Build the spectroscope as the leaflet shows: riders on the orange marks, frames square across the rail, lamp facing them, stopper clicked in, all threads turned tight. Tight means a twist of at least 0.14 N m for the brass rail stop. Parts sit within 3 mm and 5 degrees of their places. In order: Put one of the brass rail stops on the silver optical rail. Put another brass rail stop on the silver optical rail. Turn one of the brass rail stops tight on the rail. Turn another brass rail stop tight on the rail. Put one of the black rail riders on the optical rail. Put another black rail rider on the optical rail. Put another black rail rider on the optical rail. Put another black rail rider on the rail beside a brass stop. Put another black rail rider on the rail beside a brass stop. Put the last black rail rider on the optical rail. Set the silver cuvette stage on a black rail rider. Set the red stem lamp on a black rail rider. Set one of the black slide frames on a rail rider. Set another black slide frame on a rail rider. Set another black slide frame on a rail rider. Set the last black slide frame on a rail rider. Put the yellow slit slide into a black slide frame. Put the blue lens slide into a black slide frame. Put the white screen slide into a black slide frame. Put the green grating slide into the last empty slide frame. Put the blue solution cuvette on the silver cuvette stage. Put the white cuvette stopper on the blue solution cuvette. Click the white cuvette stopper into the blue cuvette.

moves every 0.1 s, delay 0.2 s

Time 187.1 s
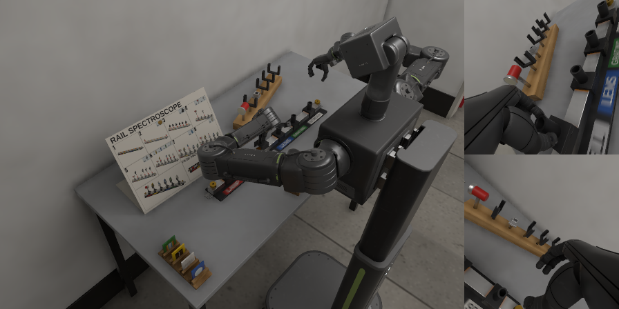C545 R588729587500600500427500568041t512513604i520566605m505566605r492534555l482533550e677689548 L528760528500600500525500403009t515477604i514448606m505462552r492464547l482465543e488707445

L501501496504499502500
L502502495506499502500
L502503494507499502500
L501504495505499502500
L501505497
L501506498
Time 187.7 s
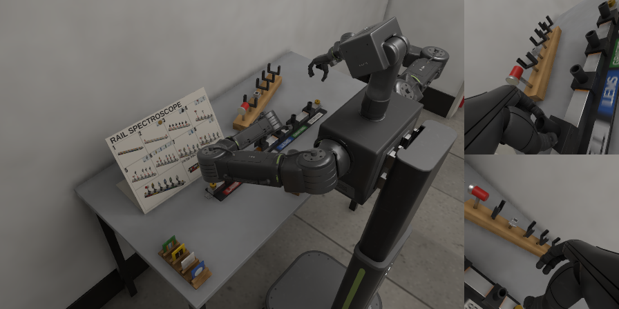C545 R588729587500600500427500568041t512513604i520566605m505566605r492534555l482533550e677689548 L529761528497600507526507404009t515477604i514448606m505462552r492464547l482465543e488709443

L501506499
L500506499
L500506499
L500506499
L500506498
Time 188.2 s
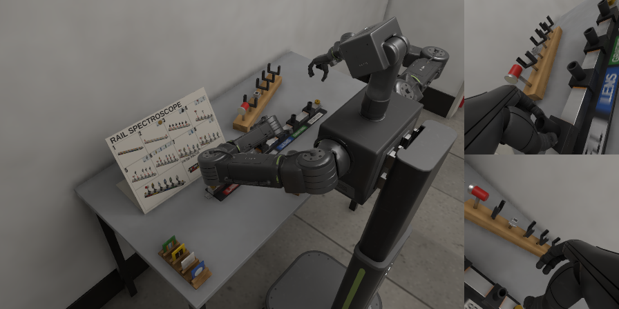C545 R588729587500600500427500568041t512513604i520566605m505566605r492534555l482533550e677689548 L529764527496600508527509404009t515477604i514448606m505462552r492464547l482465543e488711443

L500504498
hold
hold
Lt500485496
hold
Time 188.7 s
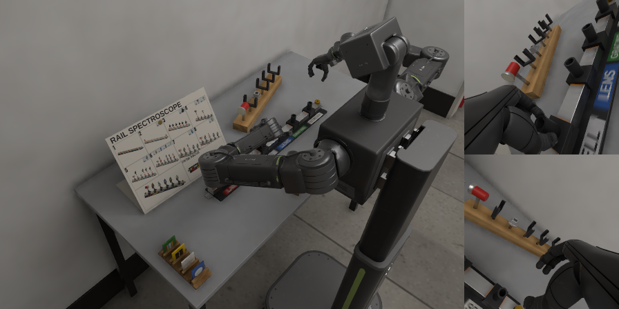C545 R588729587500600500427500568041t512513604i520566605m505566605r492534555l482533550e677689548 L529766527496600508527509404009t514477605i514448606m505462552r492464547l482465543e489712443

hold
Ri500501501m500499500
Rt500495501i499507501m500490496
Rt500487501i496515501m499479484
Rt500480500i495517499m500474469
Rt501482498i495515497m501481468
Rt500489498i496509497m501491477
Rt500495499m500497490
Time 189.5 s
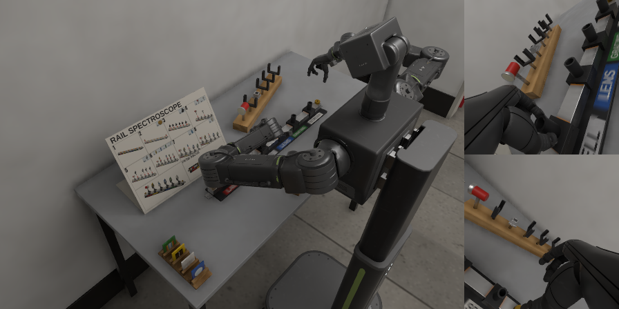C545 R588729587500600500427500568052t512497605i516582606m504541581r492534555l482533550e677689548 L529766527496600508527509404009t514477605i514448606m505462552r492464547l482465543e489712443

Rm500499495
Rm500500496
R496501500500499500500t500504501i500490502 L500500499t500490497i500511496
R482507503500497500500t500509501i500484502 Lt500498499i500503499
R466513507500495500500t500512501i500483501 Lt500501500i500499500
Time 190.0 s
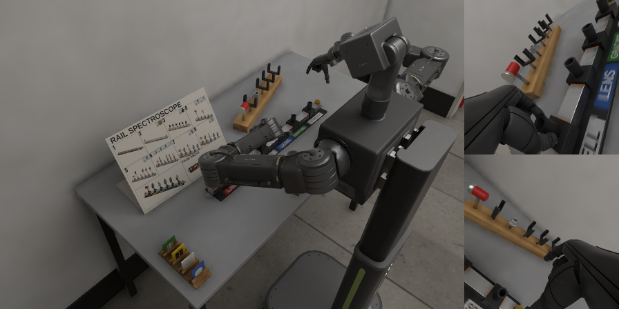C545 R588729587500600500427500568060t512489603i513589604m505536563r492534555l482533550e677689548 L529766527496600508527509404009t514477605i514448606m505462552r492464547l482465543e489712443

R450520510500492500500t500513500i500488500e456473532 Lt500501500i501499500
R440524513500491500500t500512500i500488500e442476535 L499496499t500502500i500498500
R435527513500490501500t500512500i500495500e434480533 L500486499t500502500i500498500
R433527514501489501500t500511500i500495500e429486529 L499474497t500506500i500492500m500501502r500500501l500500501
R433527513501489501500t500504500i500495500 L497465494500499500500t500507500i500491499m500502506r500503503l500501503
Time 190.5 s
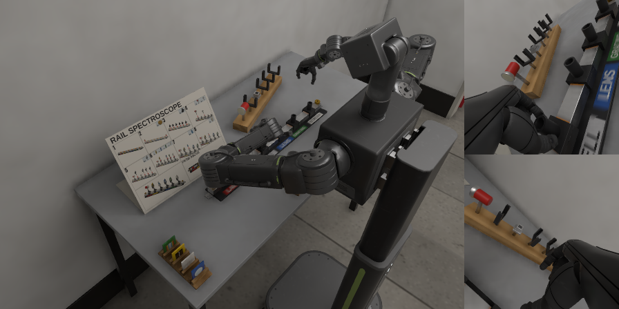C545 R571736592501600499421501561031t513507604i513566605m505536562r492534555l482533550e659679560 L529765527496600508527509404013t514480605i514446606m505462552r492464547l482465543e489712443

R434526514501489501500t500498500i500499500 L490462487500498499500t499505500i499493499m500502506r500502505l500501502e488477490
R433526514501490501500t500501500i500499500 L478468473500495499500t499500500i499497500m500501506r500501503l501501504e483478473
R435526514501490501500t500507499i500493499 L465474459499493499500m500500504r500500502l500500503e480480456
R441523512501491502500t500501500i499500500 L456480449499491499500m500499503r500499503e480482441
R453518509501493502500t500501500i500502500 L453483444498490498500i500501500e484482435
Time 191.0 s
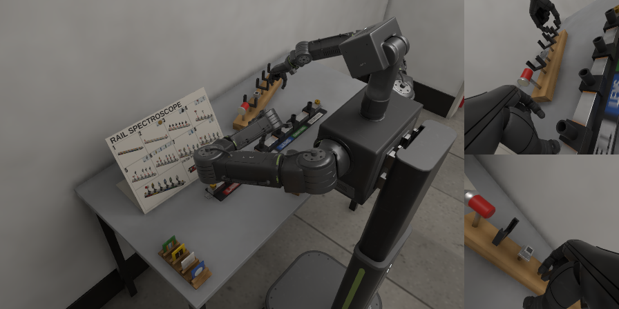C545 R543748598501600499412502548023t513513605i513562605m505536562r492534555l482533550e628678568 L524752522496600508530509405022t513485605i513437606m505464560r492466551l482467547e483703435

R472511505 L452483443499489498500m500500501r500500503l500500501e489481430
R488505501502498501500 L453483443498489499500m500500501l501501502e494480429
L453483443498489499500
L452483443498489499500
L451484443498489499500
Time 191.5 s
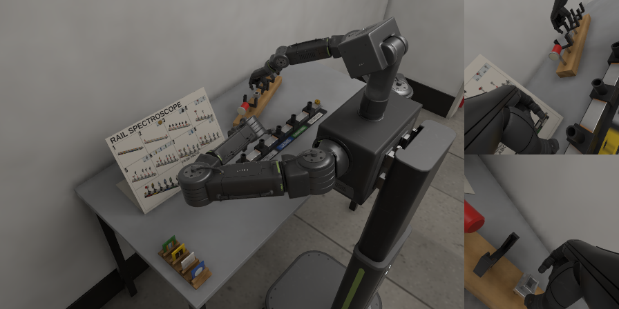C545 R528754601500600499409500541021t513515604i513563605m505536562r492534555l482533550e615683567 L504745499497600506544507410021t513484605i513437606m505464562r492466555l482467550e479696406

L451484444498489499500
L451484444498489499500
L452483444498490499500
R501499500 L452483443498490499500
L453483444498489499500
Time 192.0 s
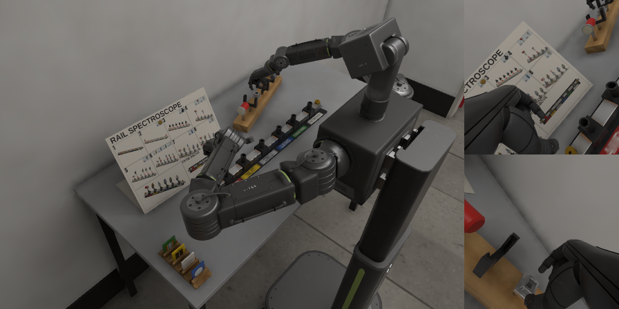C545 R528754601500600500409500540021t513515604i513563605m505536562r492534555l482533550e615683567 L484738476499600504557504418021t513484605i513437606m505463562r492466555l482467550e487689377

L453483444498489499500
L454484446498489500500
L457485449498490500500
L464487458499492500500
L478491473
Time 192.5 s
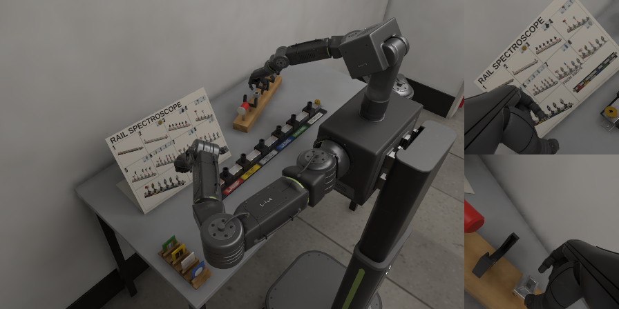C545 R528754601500600500409500540021t513515604i513563605m505536562r492534555l482533550e614683567 L464731452500600501569501428021t513484605i513437606m505463562r492466555l482467550e500684360

L490496487
hold
hold
hold
hold
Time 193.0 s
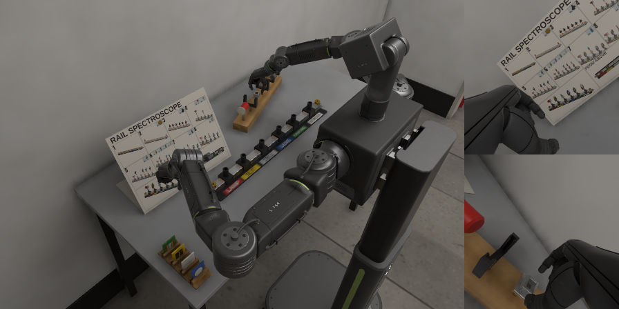C545 R528754601500600500409500540021t513515604i513563605m505536562r492534555l482533550e614683567 L456729443500600501573500432021t513484605i513437606m505463562r492466555l482467550e503683357

hold
R502499500 L503499500
L503499501
hold
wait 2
R500505499500501500500
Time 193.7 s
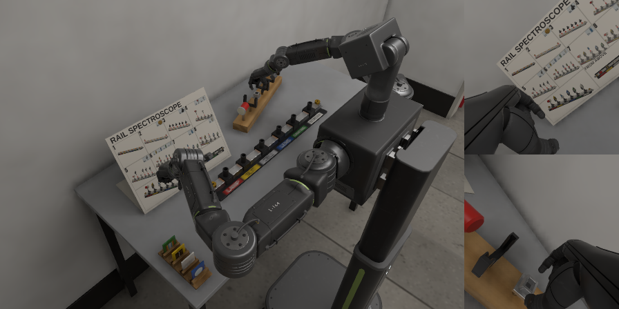C545 R528754601500600500409500540021t513515604i513563605m505536562r492534555l482533550e615683567 L456729443500600501573500432021t513484605i513437606m505463562r492466555l482467550e503683357

R500511499499502500500
R500515499
R501515500
R501510500500501500500
hold
hold
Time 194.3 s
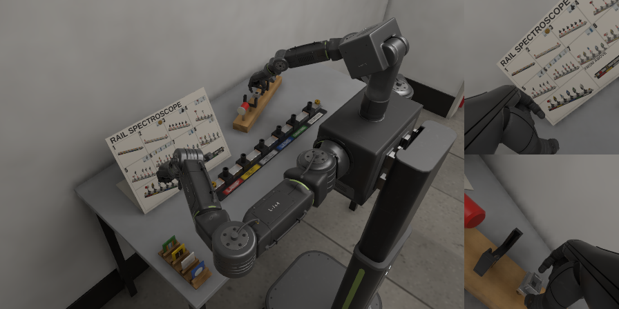C545 R527759601500600499409500542021t513515604i513563605m505536562r492534555l482533550e613686567 L456729443500600501573500432021t513484605i513437606m505463562r492466555l482467550e503683357

hold
Rt500503500i500498500
Rt500505500i500495500
hold
Rt500504500i500495500
Rt500504500i500495500
